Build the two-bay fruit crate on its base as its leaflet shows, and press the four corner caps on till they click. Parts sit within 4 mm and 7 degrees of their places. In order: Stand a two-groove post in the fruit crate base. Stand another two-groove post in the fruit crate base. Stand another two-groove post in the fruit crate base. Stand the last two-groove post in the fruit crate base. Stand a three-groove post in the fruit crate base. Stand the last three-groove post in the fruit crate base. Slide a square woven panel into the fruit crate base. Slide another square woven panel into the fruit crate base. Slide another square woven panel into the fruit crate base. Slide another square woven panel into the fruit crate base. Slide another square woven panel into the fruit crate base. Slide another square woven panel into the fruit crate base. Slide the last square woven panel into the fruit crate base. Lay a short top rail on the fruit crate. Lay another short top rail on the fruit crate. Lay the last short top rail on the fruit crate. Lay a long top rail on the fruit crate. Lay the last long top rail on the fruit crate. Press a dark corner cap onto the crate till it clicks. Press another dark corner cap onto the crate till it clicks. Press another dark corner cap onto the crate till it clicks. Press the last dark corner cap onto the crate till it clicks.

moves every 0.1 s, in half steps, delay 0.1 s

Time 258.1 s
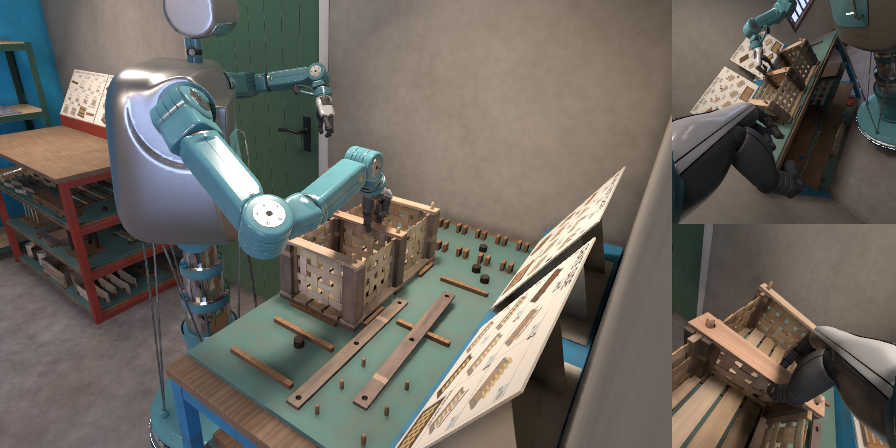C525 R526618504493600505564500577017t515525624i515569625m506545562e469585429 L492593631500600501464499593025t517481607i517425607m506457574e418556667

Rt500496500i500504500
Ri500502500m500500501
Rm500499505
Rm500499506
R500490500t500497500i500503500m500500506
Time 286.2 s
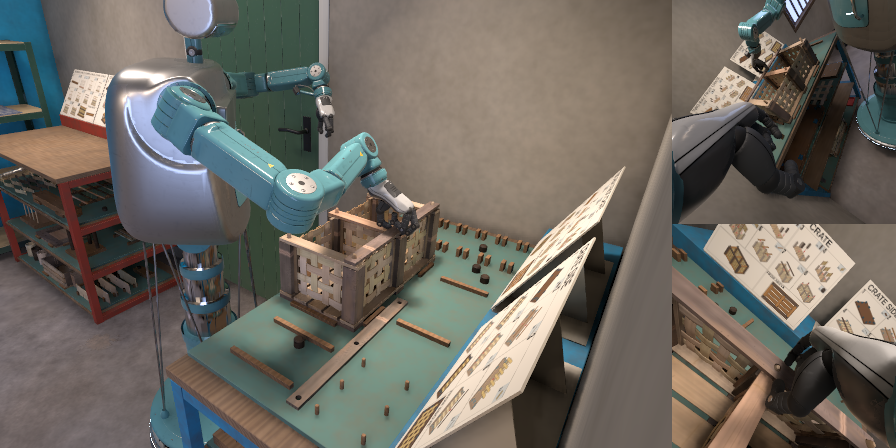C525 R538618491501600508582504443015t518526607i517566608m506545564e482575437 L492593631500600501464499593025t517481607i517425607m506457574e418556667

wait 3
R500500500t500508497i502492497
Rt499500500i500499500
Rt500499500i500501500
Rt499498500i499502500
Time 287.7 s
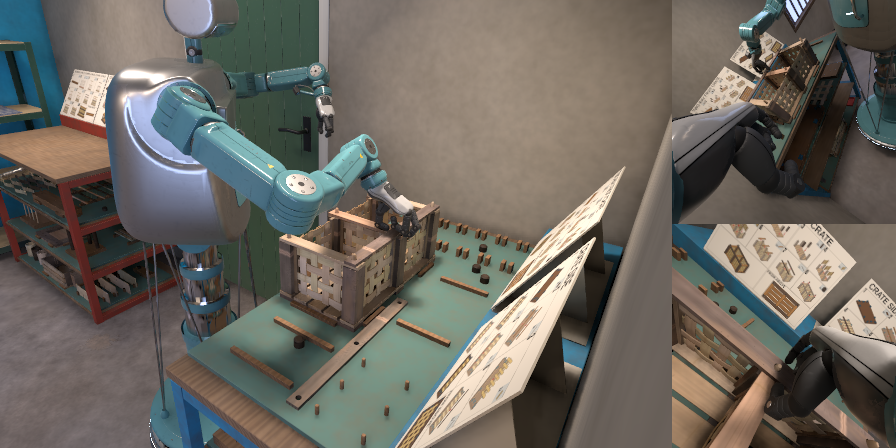C525 R538619491501600508582504443022t516521607i517572608m506544571e482576437 L492593631500600501464499593025t517481607i517425607m506457574e418556667

R500444500500494500500t500498500e509470491
R500424500500482500500
R501418498501472498500
R499426497501466498500
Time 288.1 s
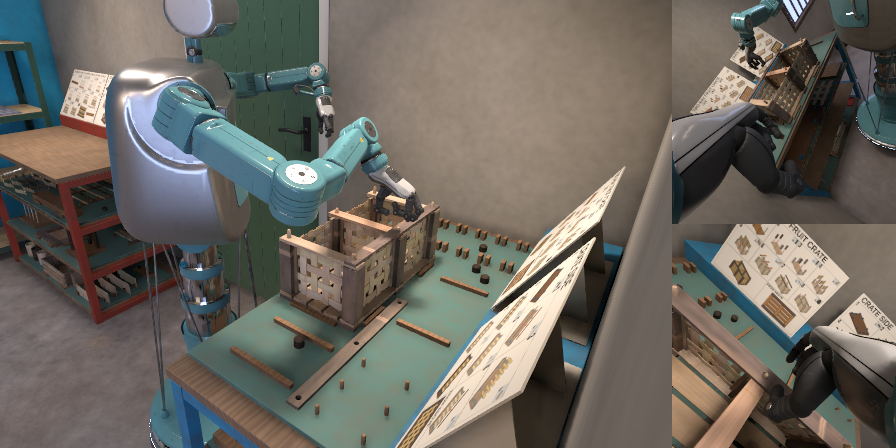C525 R539606491501600508586504449025t516519606i516575607m506543574e483571435 L492593631500600501464499593025t517481607i517425607m506457574e418556667

R500436496498462499500
R501442494498460499500
R502446488501460498500
R503450479501460498500
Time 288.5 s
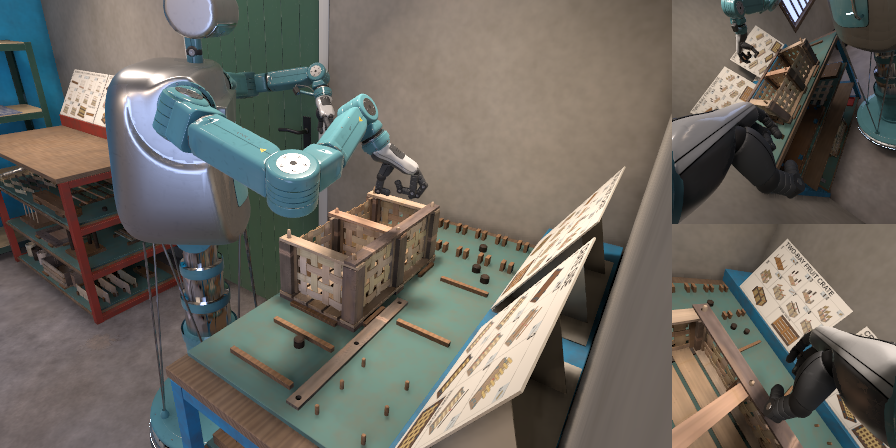C525 R539593489500600507597502475025t516519606i516575607m506543574e482564430 L492593631500600500464499593025t517481607i517425607m506457574e418556667

R506458469501460498500
R506470460500460500500
R508484452500460500500
R508498447501460498500
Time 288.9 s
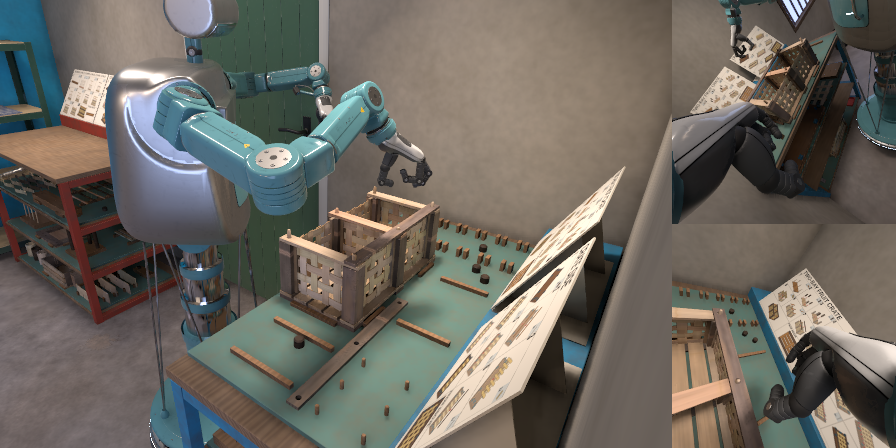C525 R539585483498600507600501503025t516519606i516575607m506543574e477559422 L492593631500600500464499593025t517481607i517425607m506457574e418556667

R506510447501460498500
R504518447499460497500
R501520448499460497500
R496520450499460497500
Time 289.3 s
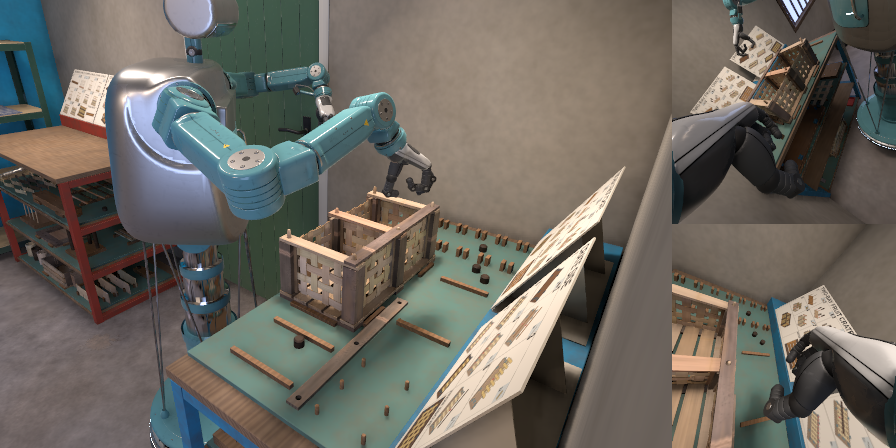C525 R540588472498600507595500532025t516519606i516575607m506543574e468558414 L492593631500600500464499593025t517481607i517425607m506457574e418556667

R490520451501460498500
R486520451501460498500
R480520453498460499500
R475518454498458499500
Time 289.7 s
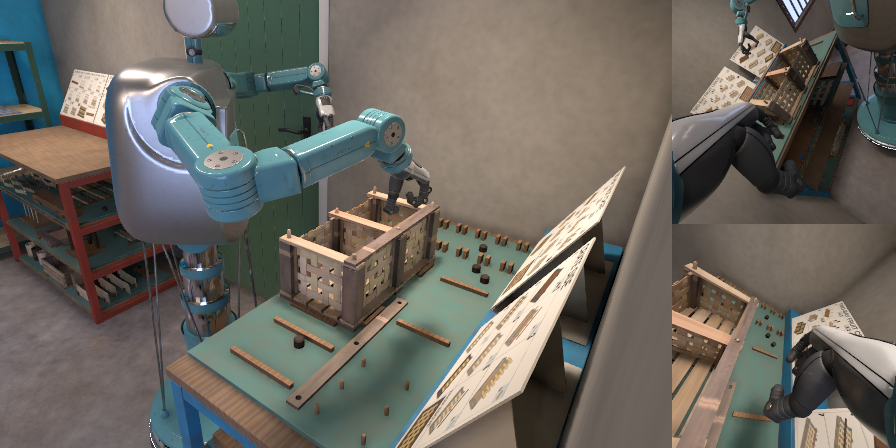C525 R538592461497600506582499557025t516519606i516575607m506543574e460557408 L492593631500600500464499593025t517481607i517425607m506457574e418556667

R471518457499458497500
R468518458501460498500
R466518461498460499500
R464516462498460499500
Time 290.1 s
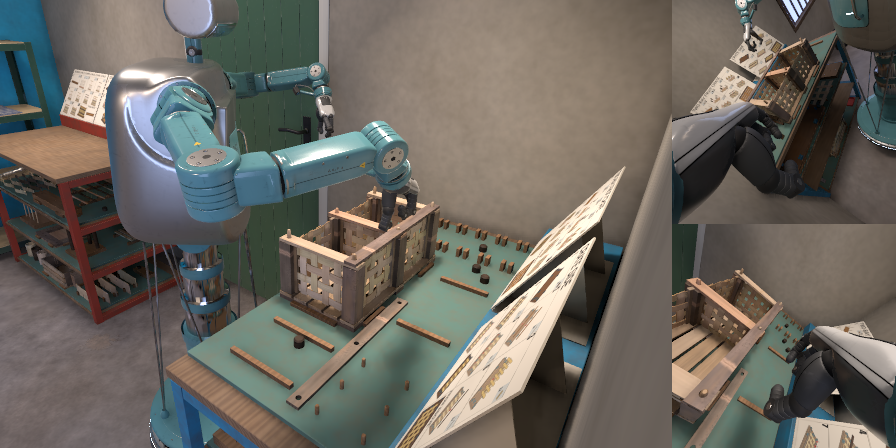C525 R532595453497600505562498578025t516519606i516575607m506543574e455556405 L492593631500600501464499593025t517481607i517425607m506457574e418556667

R462516466498460499500
R460518465500460500500
R461522467500458500500e491492495
R463526468498458499500
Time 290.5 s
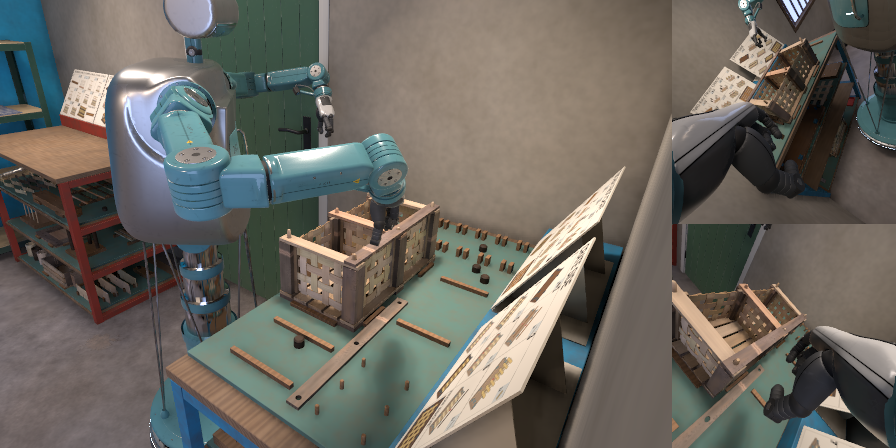C525 R524599445497600504537498593025t516519606i516575607m506543574e451555403 L492593631500600501464499593025t517481607i517425607m506457574e418556667

R466528470498460499500
R467534473500460500500
R472540476501460498500
R475544479499460497500
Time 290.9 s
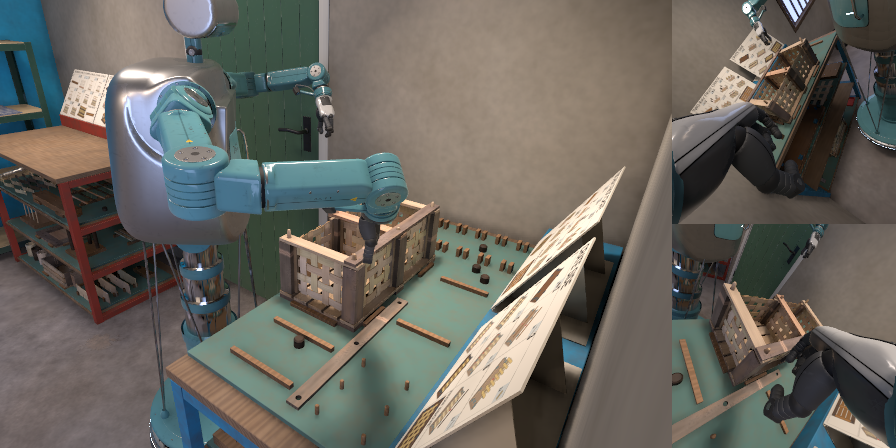C525 R516605439497600503508497600025t516519606i516575607m506543574e450554403 L492593631500600501464499593025t517481607i517425607m506457574e418556667

R479548484498460499500
R483550486498460499500
R488552489498460499500
R492552493498460499500
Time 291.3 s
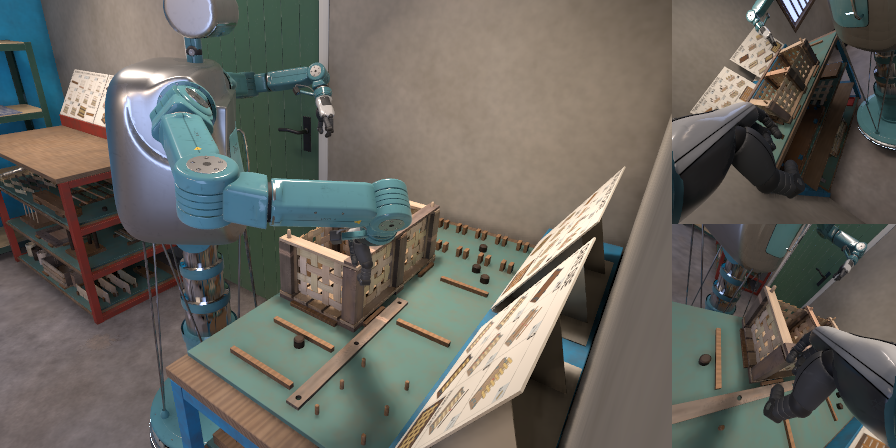C525 R513614436498600502483498599025t516519606i516575607m506543574e452558405 L492593631500600501464499593025t517481607i517425607m506457574e418556667

R495554497498460499500
R496554498498460499500
R498556499498460499500
R500554500499460497500
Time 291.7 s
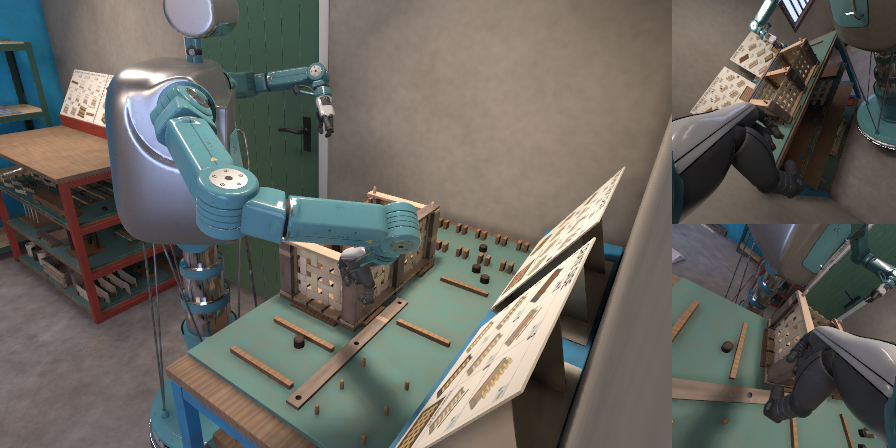C525 R511625435498600501456498590025t516519606i516575607m506543574e458565409 L492593631500600501464499593025t517481607i517425607m506457574e418556667

R500556500499460497500
R500560500498460499500
R502564501498464499500
R502568501499470497500
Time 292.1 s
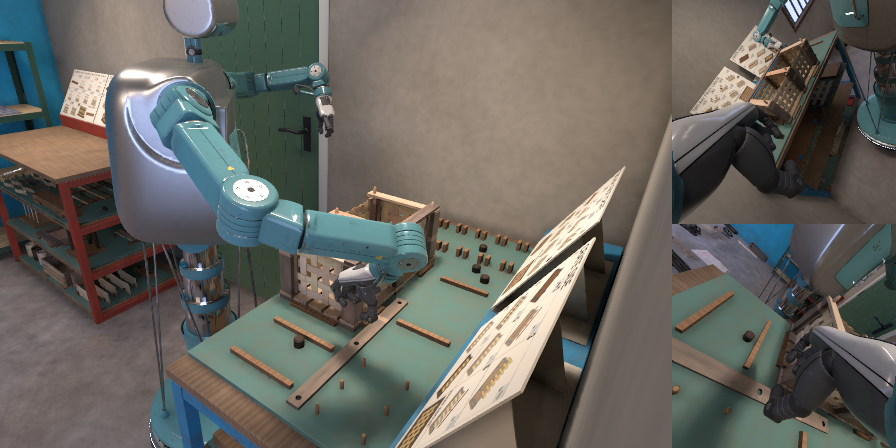C525 R511639435499600501429499571025t516519606i516575607m506543574e464571415 L492593631500600501464499593025t517481607i517425607m506457574e418556667

R500562500499478497500
R500550500498488499500
R500530500
R500514500
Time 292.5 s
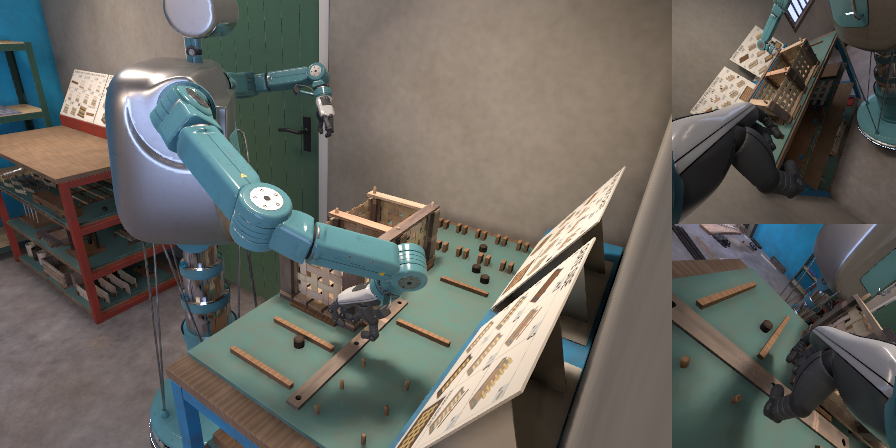C525 R511650435500600500421500561025t516519606i516575607m506543574e469577422 L492593631500600501464499593025t517481607i517425607m506457574e418556667

R500504500500500500500
hold
hold
R500510500
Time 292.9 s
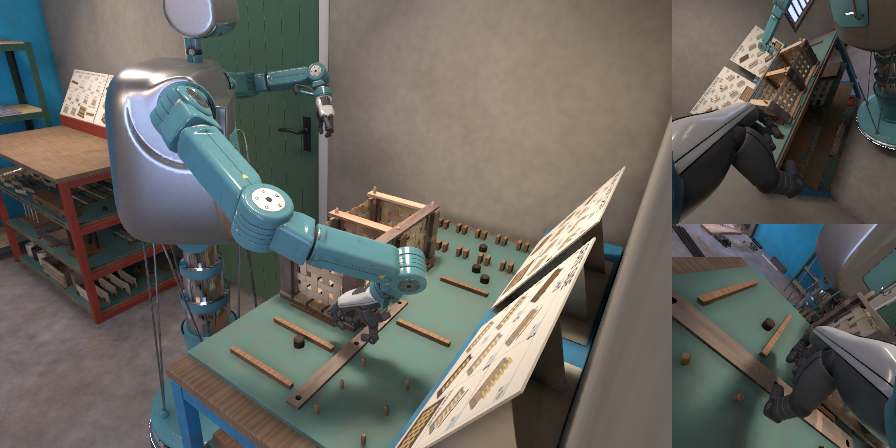C525 R511651435500600500421500561025t516519606i516575607m506543574e469578423 L492593631500600501464499593025t517481607i517425607m506457574e418556667

R500522500
R500532500
R501534498t500501500
R501530498t500502500i500498500m500500499
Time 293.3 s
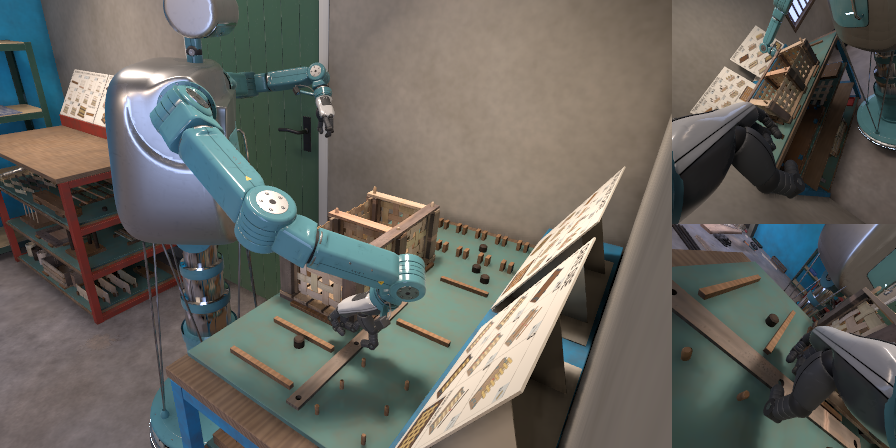C525 R511656435500600501421500561025t516519606i516575607m506543574e470579425 L492593631500600501464499593025t517481607i517425607m506457574e418556667

R500524500t500501500i500499500m499500500
R500516500t500502500i500498500m500500499
R500510500t501500500i500500501m500500501
Rt500499500
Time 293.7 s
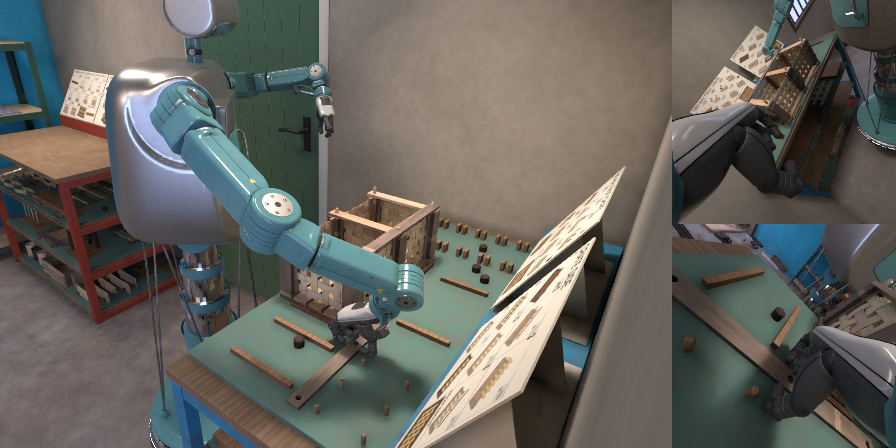C525 R511661435500600500421500561023t516520606i516574607m506543574e472582428 L492593631500600501464499593025t517481607i517425607m506457574e418556667

R500502500t500499500
Rt500501500i500497500
Rt500504500i500495500
Ri501495500
Rt501504500i501495500
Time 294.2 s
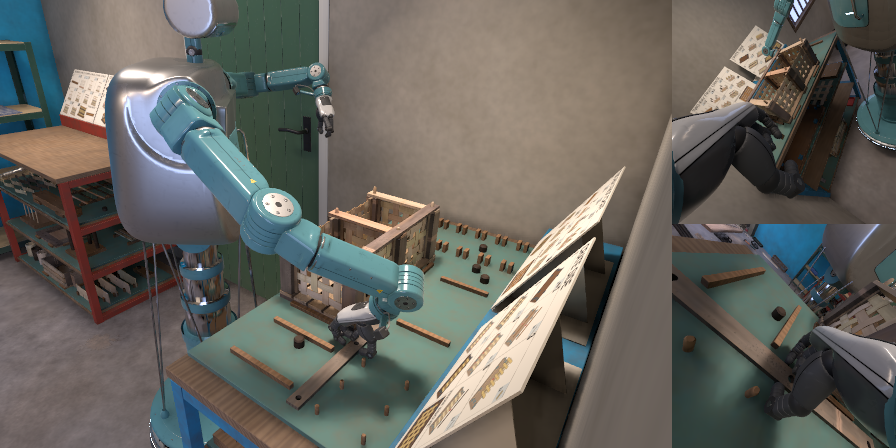C525 R511661435500600500421500561020t517522606i517570608m506543575e472582429 L492593631500600501464499593025t517481607i517425607m506457574e418556667

Ri501495500
Rt500503500i500495500
Rt500498500i499500500
Rt500503498i501496498m500500498
Rt501509497i502491496m500500497
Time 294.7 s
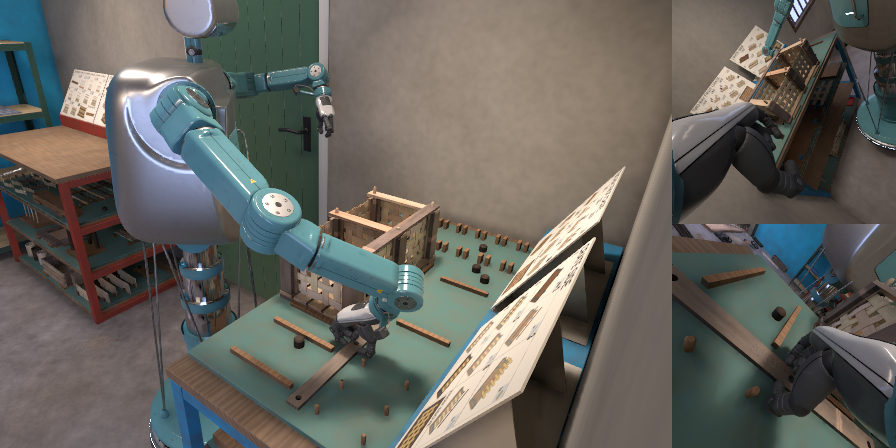C525 R511661435500600500421500561016t517524607i517567608m506543575e472582429 L492593631500600501464499593025t517481607i517425607m506457574e418556667

Rt501513495i502488494m500500497
R500496500t501512496m500500497
R500480500t501513495i502486494m500500497e497484485
R500458500m500500497
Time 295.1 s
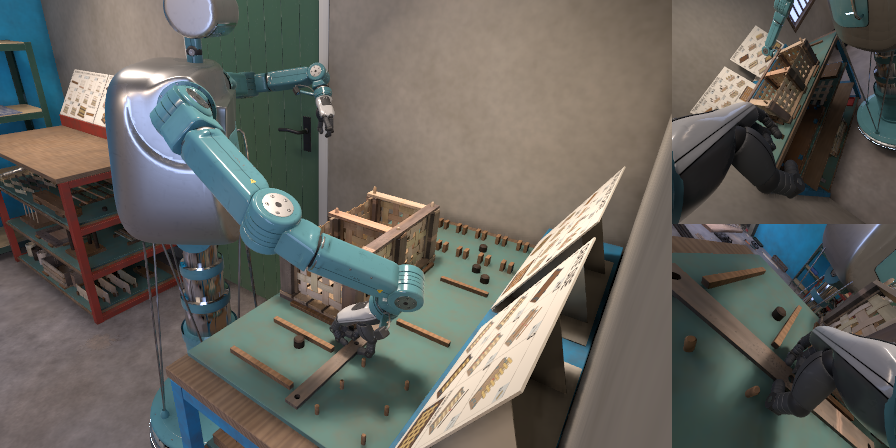C525 R511661435500600500420500561014t518525607i517566607m506544570e472582429 L492593631500600501464499593025t517481607i517425607m506457574e418556667

R500432500m500500497
R500412500m500500497
R500396500
R500390500m500500497
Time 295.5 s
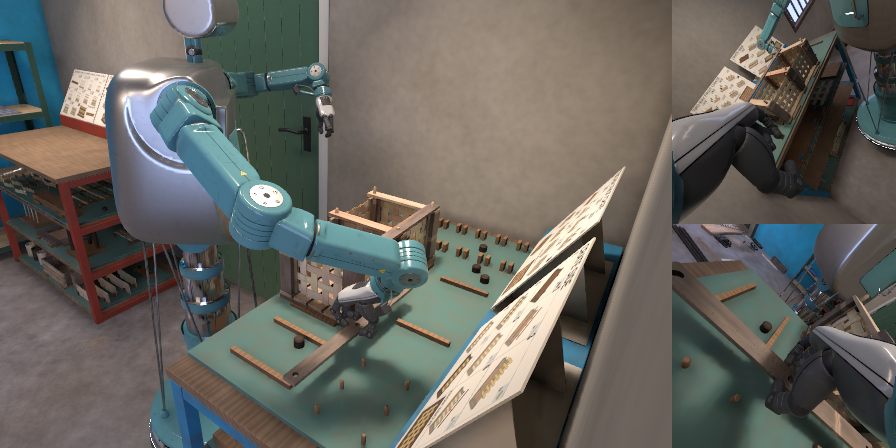C525 R512645435501600500420501561014t518526607i517566608m506544567e469575421 L492593631500600501464499593025t517481607i517425607m506457574e418556667

R500386500
R500386500
R500386500m500501498e497454480
R499388502e500450484
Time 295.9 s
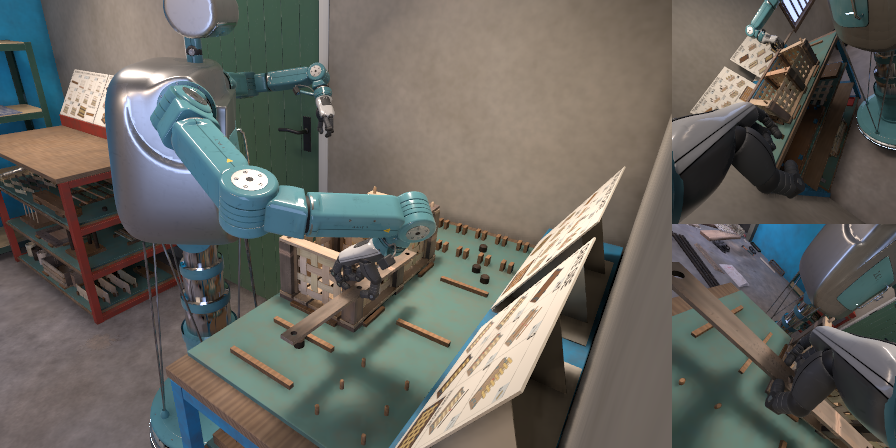C525 R512625435501600500420501561014t518526607i517566608m506544564e465567414 L492593631500600501464499593025t517481607i517425607m506457574e418556667

R499388506e504450489
R497390514e507452492
R496402537e508456498
R493418562e511466504
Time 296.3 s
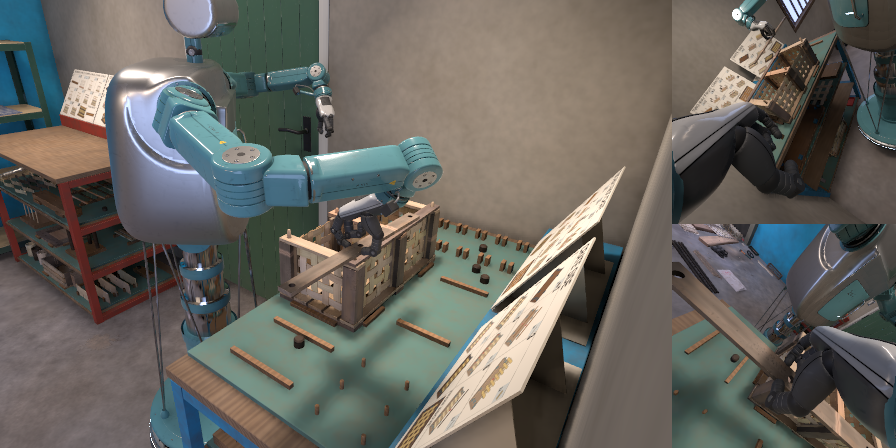C525 R511599437501600500421501561014t518526607i517566608m506545563e465556411 L492593631500600501464499593025t517481607i517425607m506457574e418556667

R488450589e515486510
R486480604e523500517
R485504610
R487516611
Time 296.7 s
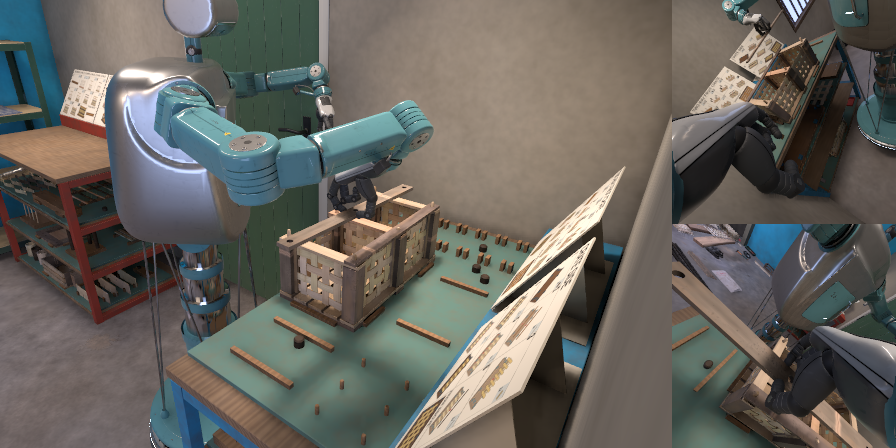C525 R509590456500600499420501561014t518526607i517566608m506545563e469552413 L492593631500600501464499593025t517481607i517425607m506457574e418555667

R487522611
R487522611
R484522612
R484522612e539516549
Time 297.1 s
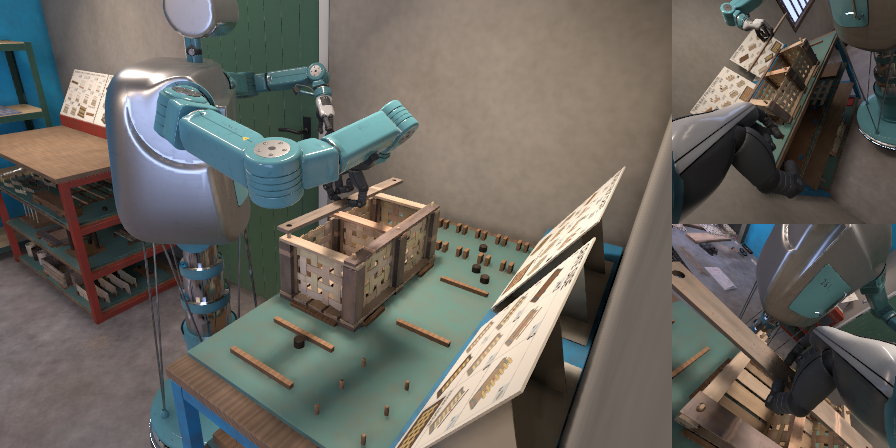C525 R506594479500600499420501561014t518526607i517566608m506545563e476556420 L492593631500600501464499593025t517481607i517425607m506457574e418556667

R485522610e541514554
R486522609e540516560
R485524606e538520564
R487526600e532526567
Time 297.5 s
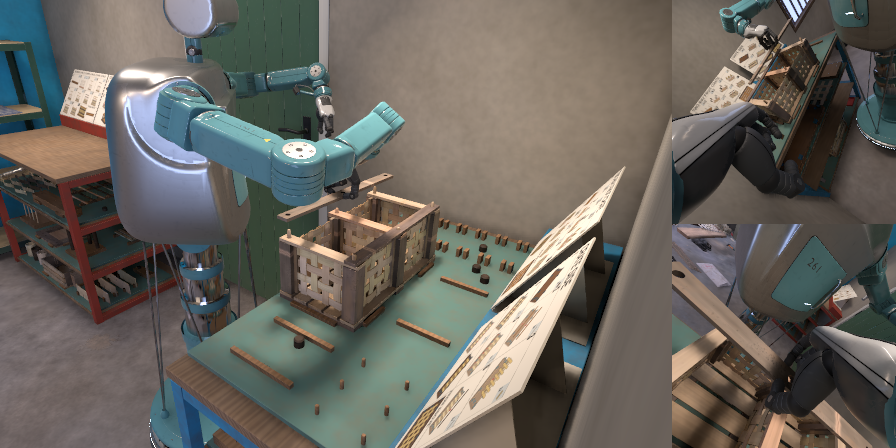C525 R503599502500600499420500561014t518526607i517566608m506545563e484560431 L492593631500600501464499593025t517481607i517425607m506457574e418556667

R489530583e524530561
R491532566e515524547
R495534543t499513494
R498530524
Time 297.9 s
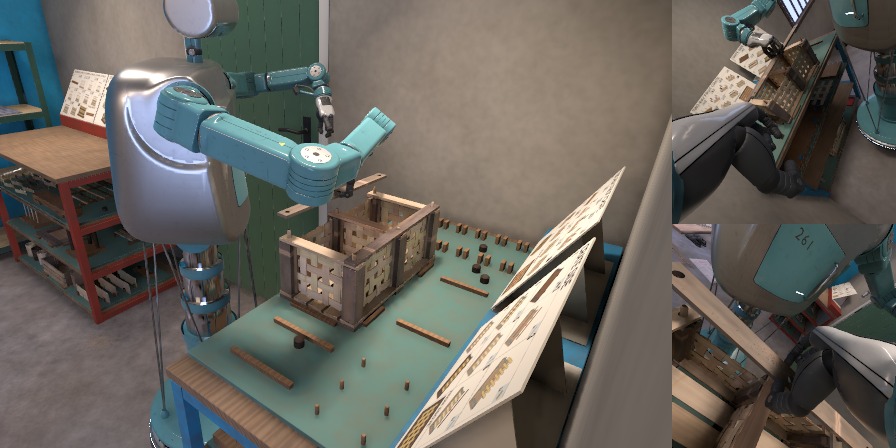C525 R501605518500600500420500561014t518526607i517566608m506545563e490565444 L492593631500600501464499593025t517481607i517425607m506457574e418556667

R499518511
hold
hold
hold
R499506497
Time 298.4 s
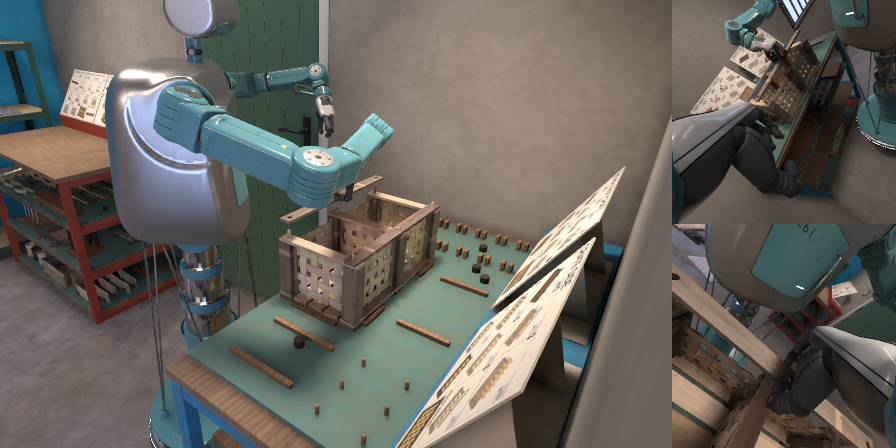C525 R501608520500600500421500561014t517526607i517566608m506545563e490567446 L492593631500600501464499593025t517481607i517425607m506457574e418556667

R497512496
R497516496
R497514496
R498514499
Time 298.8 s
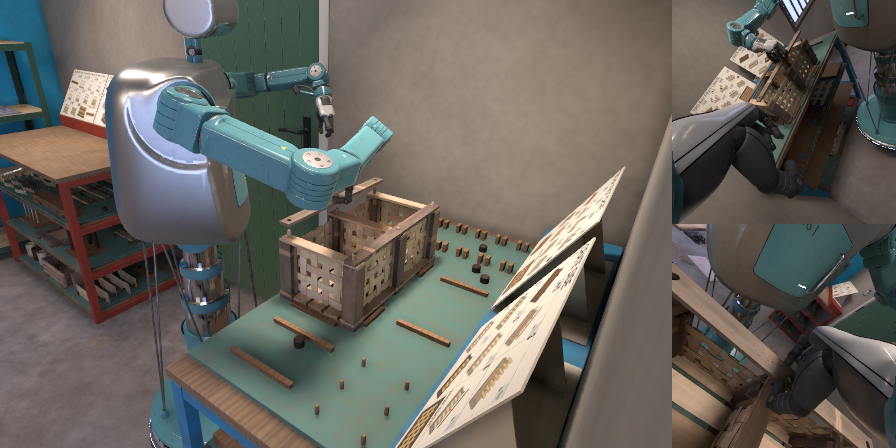C525 R501610520500600500421500561014t517526607i517566608m506545563e490568446 L492593631500600501464499593025t517481607i517425607m506457574e418556667

R500514500
R500514500
R500512500
R500512500
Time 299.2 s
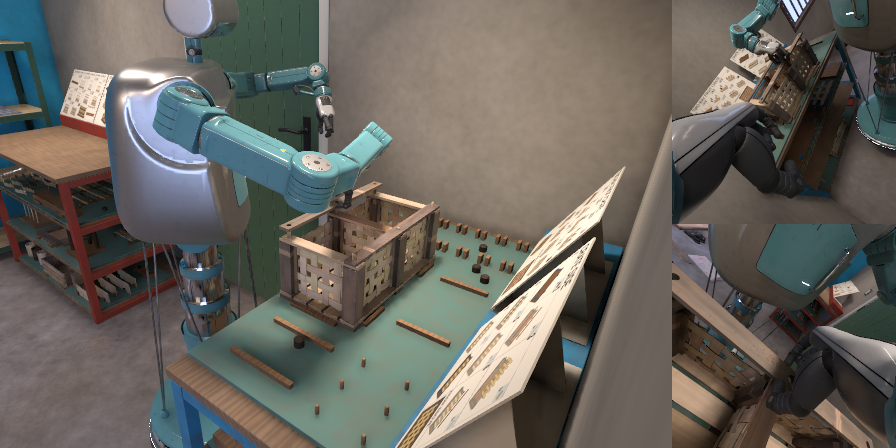C525 R501613519500600500420500561014t517526607i517566608m506545563e489569446 L492593631500600501464499593025t517481607i517425607m506457574e418556667

R500512500
R500510500
R500508500
R500506500
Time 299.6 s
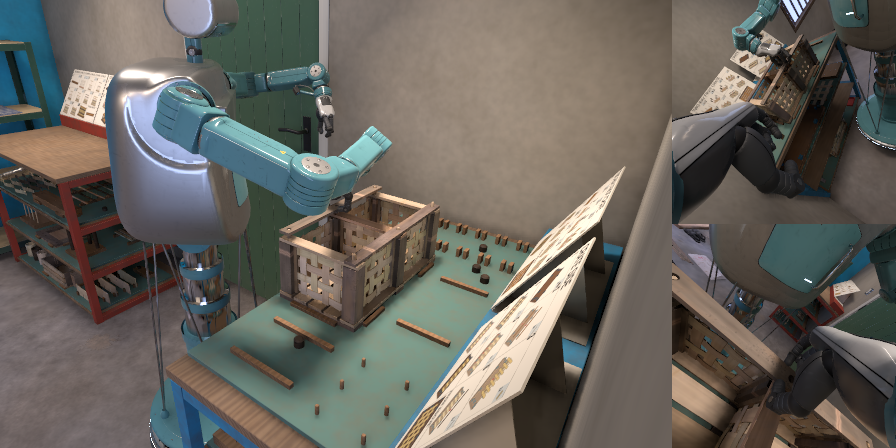C525 R501616519500600500421500561014t517526607i517566608m506545563e489570446 L492593631500600501464499593025t517481607i517425607m506457574e418556667

hold
hold
hold
R500508500
R500514500
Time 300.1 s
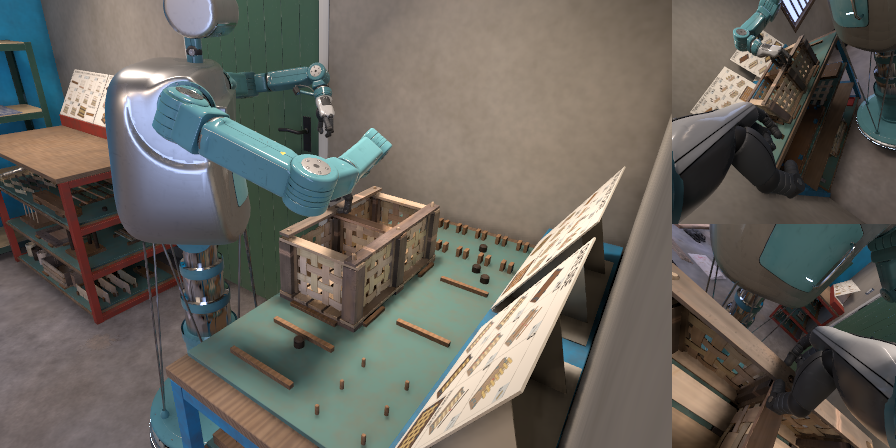C525 R501617519500600500421500561014t517526607i517566608m506545563e489571446 L492593631500600501464499593025t517481607i517425607m506457574e418556667

R500514500
R500508500
hold
hold
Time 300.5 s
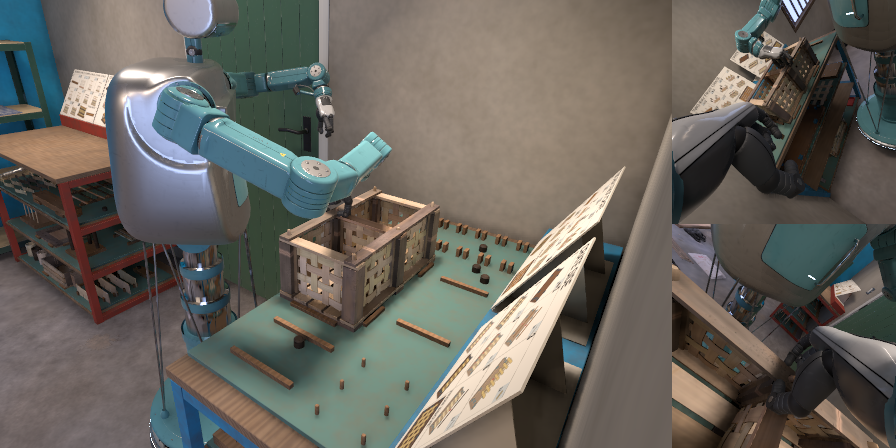C525 R501619519500600500420500561014t517526607i517566608m506545563e488572446 L492593631500600501464499593025t517481607i517425607m506457574e418556667

Rt500507498i501492497
Rt501500500i500499500
Rt500499500i500501500
Rt500498500i500502500
R500502500t500497500i500502500
Rt499497500i499503500
Rt499495501i499506500m500499504
Rt499496500m500498507
